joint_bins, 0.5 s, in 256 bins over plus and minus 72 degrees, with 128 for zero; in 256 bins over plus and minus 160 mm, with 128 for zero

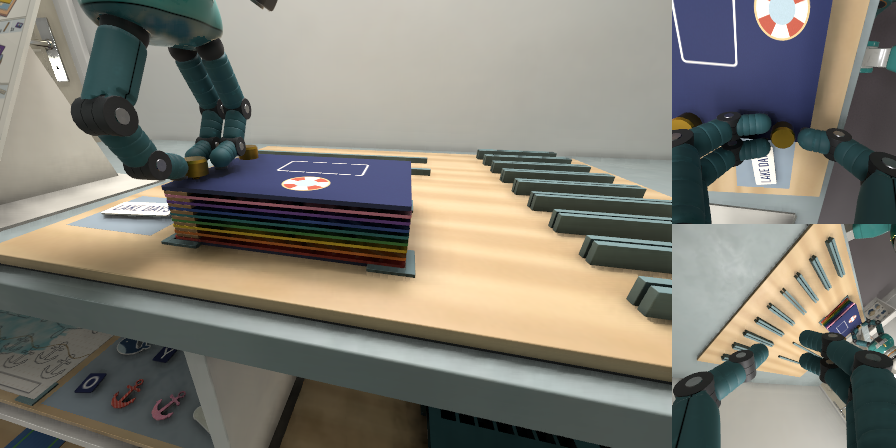R joints 128 94 -86 73 -39 98 56, 517 -361 1016, -6 59 -80, -73 52 44, 27, tips 0 -23 145, 12 22 146, -12 21 146. L joints 139 80 -103 139 -78 71 -96, 361 176 840, -1 -1 -100, -100 -3 1, 21, tips 0 20 129, 12 -18 130, -12 -18 131. Torso joints 342. Base. Head 13 25. Camera 179 21 896, 88 21 -42, 23 -97 0

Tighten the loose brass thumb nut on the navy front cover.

128 128 128 128 128 128 128 54 128 128 128 128 128 128 128 128 128 132 127 123 128 127 126 227 42 128 128 128 128 128 128 128 128 128 129 128 128 128 128 128
